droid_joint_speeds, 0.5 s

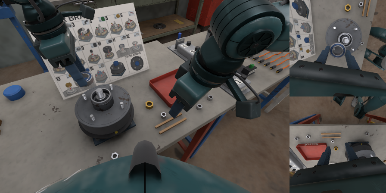R joints 102 42 -84 134 97 -86 -129, 321 -90 177, 16 15 -98, -68 73 0, 46. L joints 120 51 -105 114 -68 81 -10, 409 175 203, 5 -15 -99, -94 -34 0, 51. Torso joints 367. Base. Camera 108 0 452, 66 0 -75, 0 -100 0

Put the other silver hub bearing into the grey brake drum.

[0.01, 0.00, 0.00, 0.00, 0.01, 0.00, 0.00, 0.58, -0.11, -0.16, 0.08, 0.02, 0.04, -0.04, -0.43, 0.58, -0.002, 0.000, 0.000, 0.000]
